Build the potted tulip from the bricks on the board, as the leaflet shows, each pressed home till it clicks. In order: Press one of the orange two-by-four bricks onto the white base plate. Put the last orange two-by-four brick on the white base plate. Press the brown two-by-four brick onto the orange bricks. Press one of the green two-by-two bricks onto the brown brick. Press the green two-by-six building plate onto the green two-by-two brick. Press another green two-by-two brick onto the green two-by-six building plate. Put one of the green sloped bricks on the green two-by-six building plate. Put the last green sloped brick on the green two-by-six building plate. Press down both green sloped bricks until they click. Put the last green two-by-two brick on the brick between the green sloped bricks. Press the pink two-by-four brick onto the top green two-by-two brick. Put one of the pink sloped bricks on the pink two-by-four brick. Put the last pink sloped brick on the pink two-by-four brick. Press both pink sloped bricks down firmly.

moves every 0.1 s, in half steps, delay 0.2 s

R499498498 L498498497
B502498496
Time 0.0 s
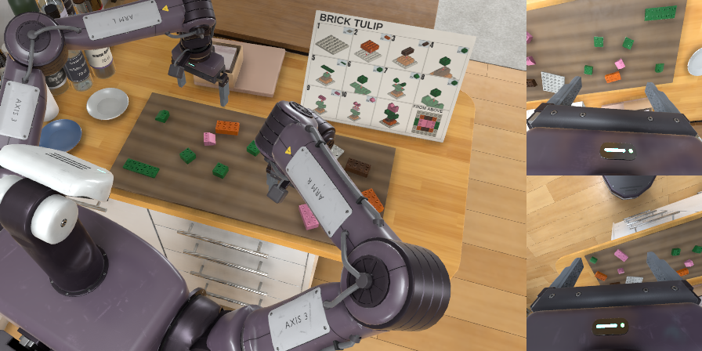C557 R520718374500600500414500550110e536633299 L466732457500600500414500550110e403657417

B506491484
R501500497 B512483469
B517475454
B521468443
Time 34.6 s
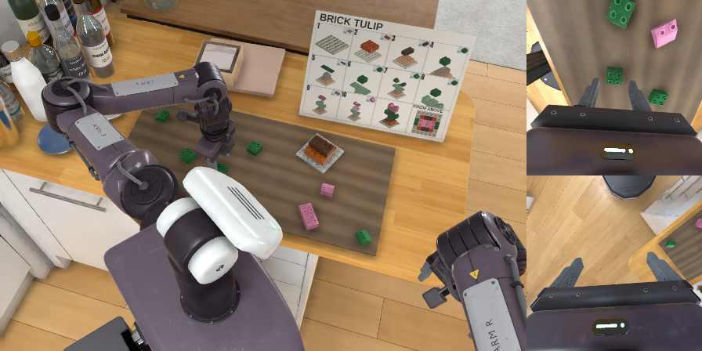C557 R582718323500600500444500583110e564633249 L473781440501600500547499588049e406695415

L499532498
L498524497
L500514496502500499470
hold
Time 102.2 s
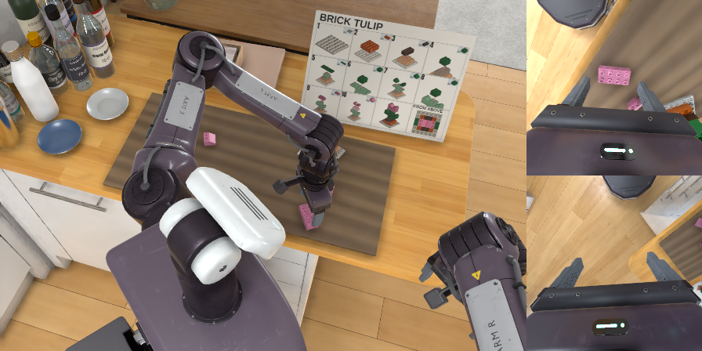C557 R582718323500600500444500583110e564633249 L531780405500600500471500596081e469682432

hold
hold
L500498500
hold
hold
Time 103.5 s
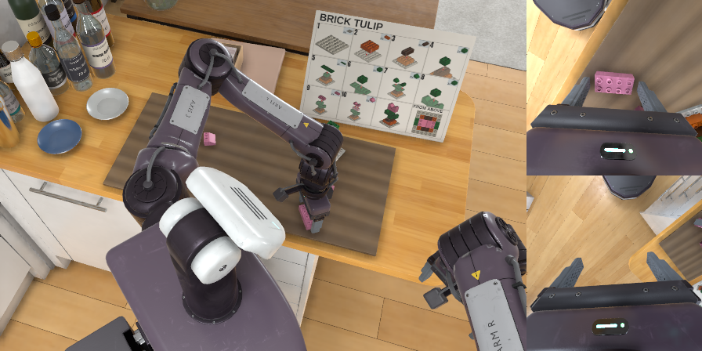C557 R582718323500600500444500583110e564633249 L531790405499600500472500596081e472686432

hold
hold
hold
L499494498
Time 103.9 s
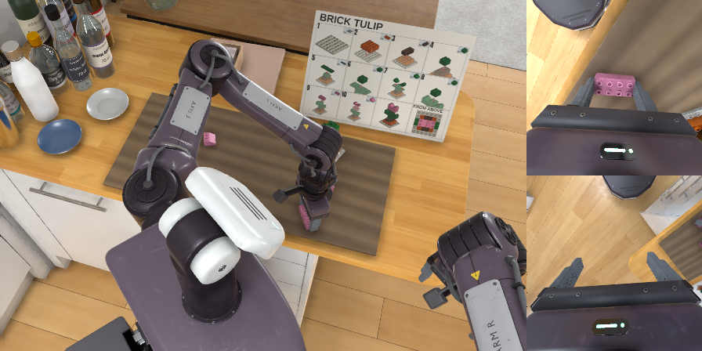C557 R582718323500600500444500583110e564633249 L531791405499600500472500596063e472687432

L499470498e496482500
L499444503502504499500e487470501
L504424526500516500500e481462500
L511416555498532501500e480462498
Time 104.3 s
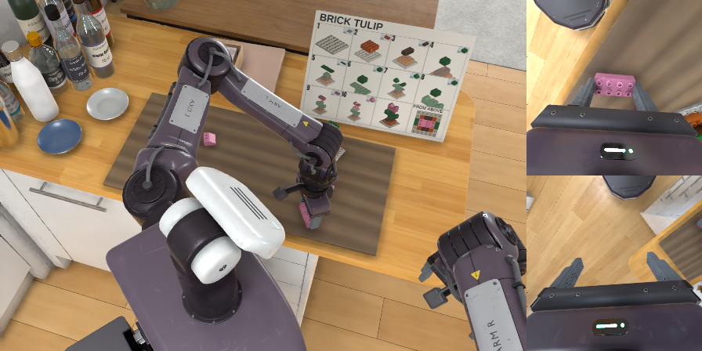C557 R582718323500600500444500583110e564633249 L531787406499600500473500596062e472685432

L516416586500548500500e479460497
L521420609500560500500e491460494
L524434617501564502500
L526450616501566502500
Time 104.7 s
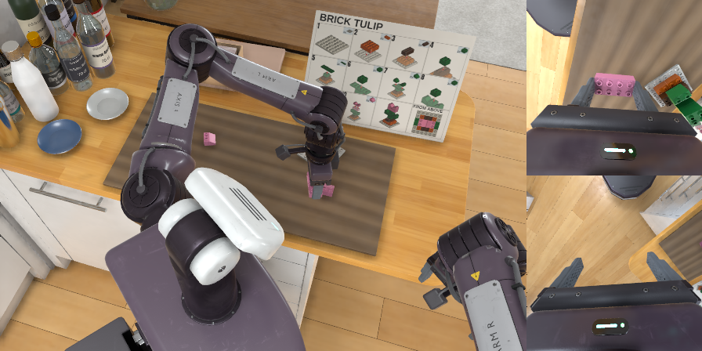C557 R582718323500600500444500583110e564633249 L535769420500600500501500600062e466677432

L522470611500564500500
L521482602502560499500
L516494582502548499500
L510498557502534499500
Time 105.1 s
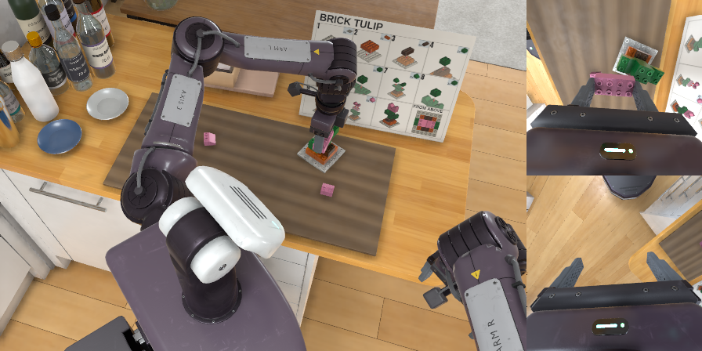C557 R582718323500600500444500583110e564633249 L540759446499600499547501588062e470671430

L504500528502518499500
hold
L498498497502502499500
hold
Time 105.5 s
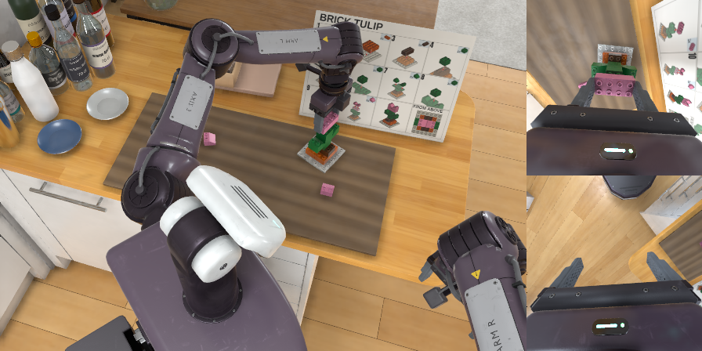C557 R582718323500600500444500583110e564633249 L543759457500600499565501576062e476671429

hold
hold
hold
L500500496
hold
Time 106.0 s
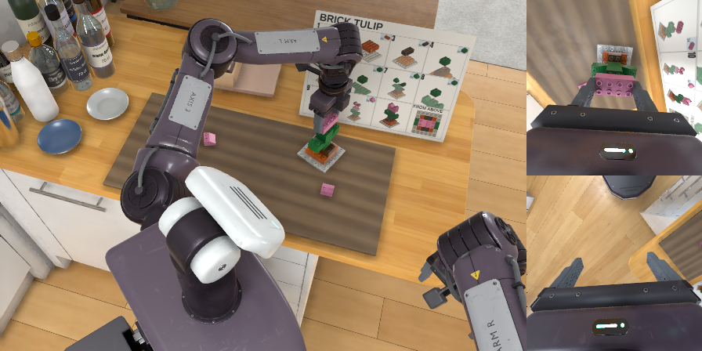C557 R582718323500600500444500583110e564633249 L543759457500600500566500575062e476671429

hold
L498498497
hold
hold
L498508497
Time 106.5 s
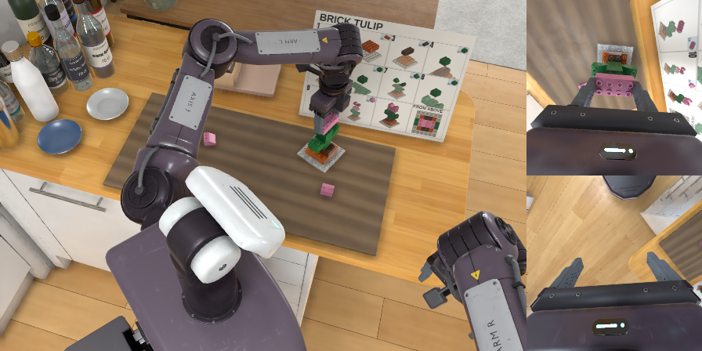C557 R582718323500600500444500583110e564633249 L543759456500600500566500576062e476671429

L498516497501498502500
L498516497e514502496
L498510497
hold
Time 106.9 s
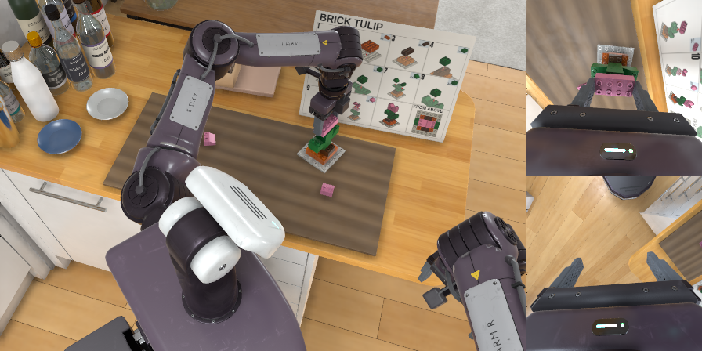C557 R582718323500600500444500583110e564633249 L543762456499600500565500576062e476672429

L498500497
L498500497
L496502498
L496508498
L498514497
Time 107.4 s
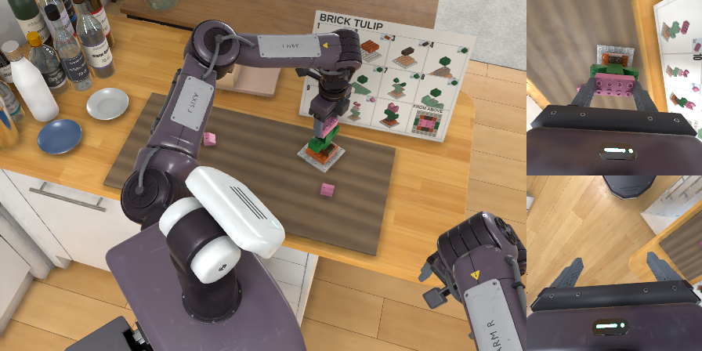C557 R582718323500600500444500583110e564633249 L543763456499600500565500576062e477671429

L498518497
L498518497
hold
hold
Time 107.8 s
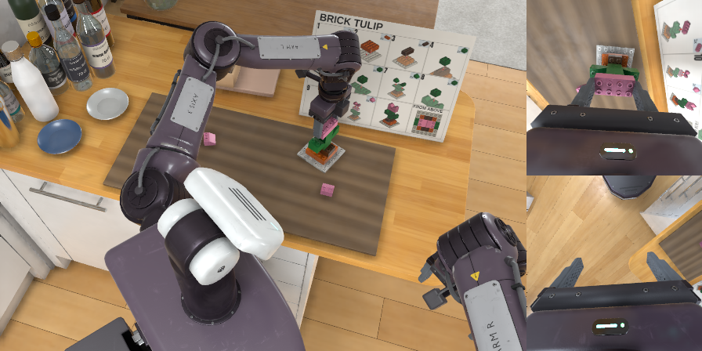C557 R582718323500600500444500583110e564633249 L543764456499600501565500576062e477672429

L496508498
L496502498
L496500498
hold
L498500497
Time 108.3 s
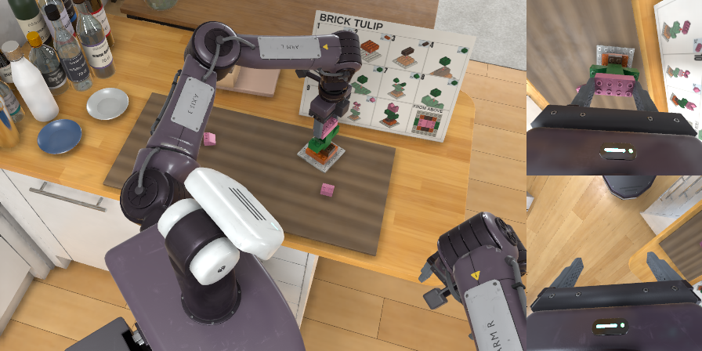C557 R582718323500600500444500583110e564633249 L543764456499600501565500576062e477672429

hold
L498500497500500500514
L498500497500500500513
hold
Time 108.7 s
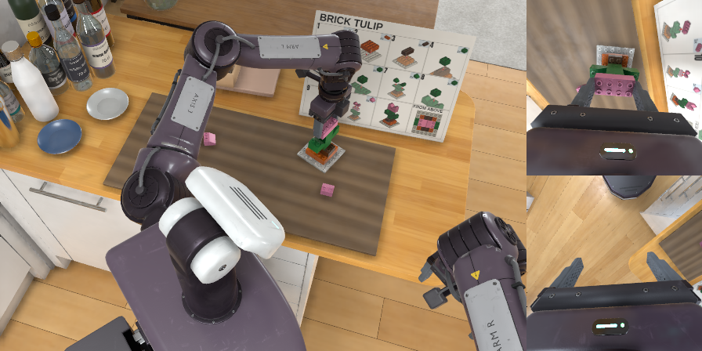C557 R582718323500600500444500583110e564633249 L543764456499600501565500576062e477672429

hold
L499494498
L499474498
L494454499
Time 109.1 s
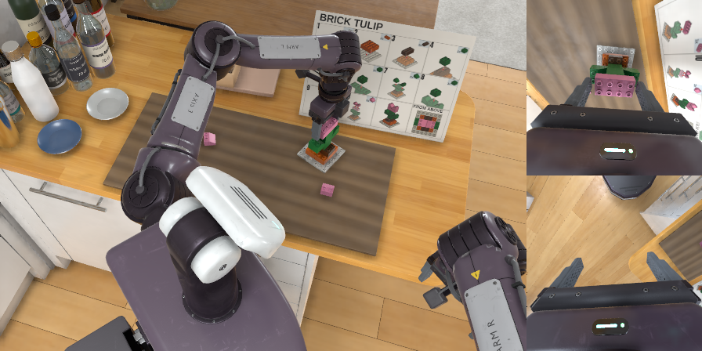C557 R582718323500600500444500583110e564633249 L543764456499600500565500576075e477672429

L469460500500492500500
L440476502500484500493
L409496510500474500500
L385512513500468500496
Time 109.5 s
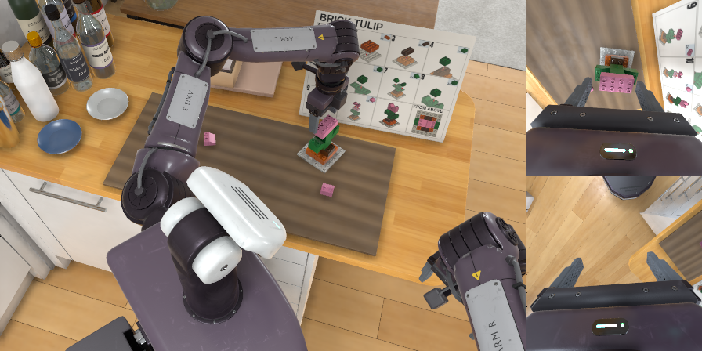C557 R582718323500600500444500583110e564633249 L539757457499600501562500579069e473669429

L376536514500464500500e397528508
L378556513500464500496e404536501
L380566512500466500500
L381566510500466500495
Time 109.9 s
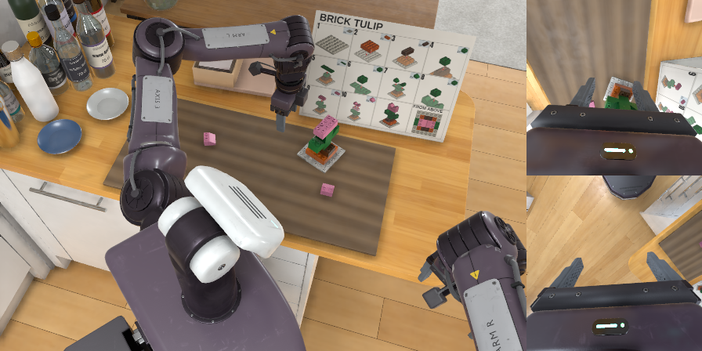C557 R581718323500600500444500583110e564633249 L514762460499600501540500591060e451673432

L381554510500466500500
L380540512500466500496
L384528511500466500500
L393520510501468502500
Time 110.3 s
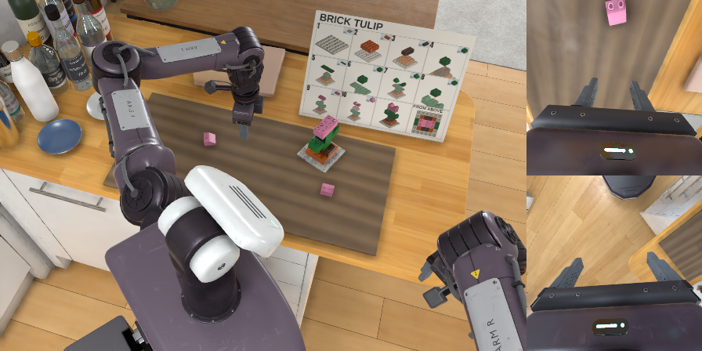C557 R582718323500600500444500583110e564633249 L488775464500600500515500599051e429685429

Re500500504 L415512508501476502500e456524471
L441508504501482502500e472506482
L469504500
L493498500500498500503
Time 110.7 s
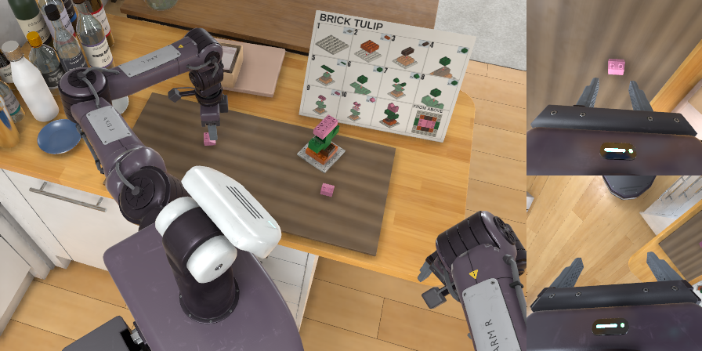C557 R581718323500600500444500583110e564633249 L467780467500600500494500600051e413694421

hold
hold
hold
L501498497502500499495
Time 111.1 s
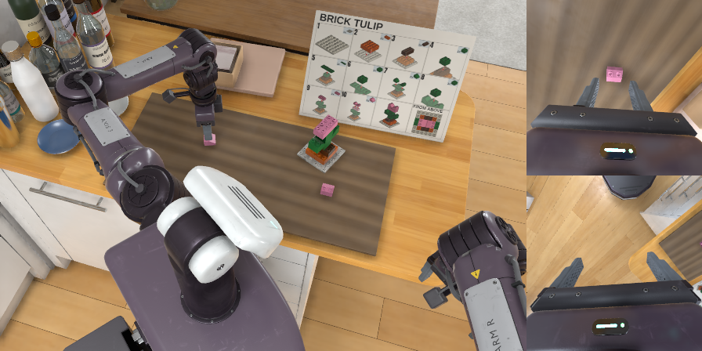C557 R582718323500600500444500583110e564633249 L464780467499600500491500600053e412694419

L501498497
L501498497500500500500
L501498497500500500505
L498498497
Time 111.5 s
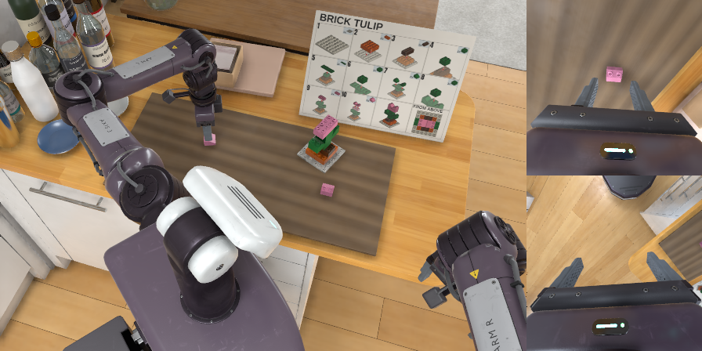C557 R582718323500600500444500583110e564633249 L464780467500600500491500600054e411695419

L498498497
hold
hold
hold
L501496497
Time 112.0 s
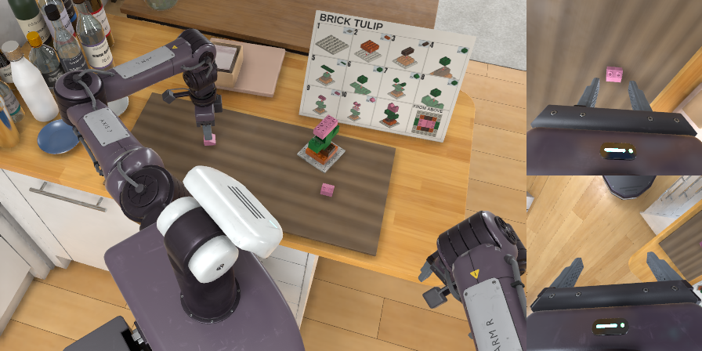C557 R582718323500600500444500583110e564633249 L464780467500600500491500600049e411695419

hold
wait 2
L499518498
L499538498
L498542497
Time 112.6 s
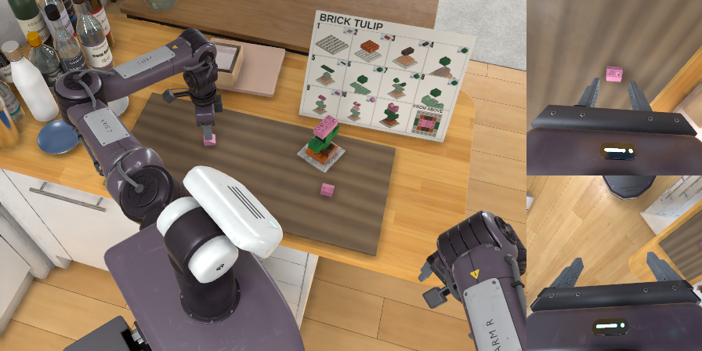C557 R582718323500600500444500583110e564633249 L465780467500600500491500600049e411694419

L500536496
L501528497
L500518496500500500470
L500508496
